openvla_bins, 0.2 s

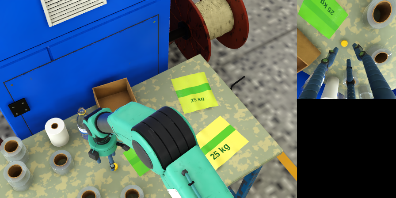R -159 242 1565, 3 55 83, 50 72 -49, 58. Camera 1521, -2 -55 -83

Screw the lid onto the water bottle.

127 130 131 128 128 128 116
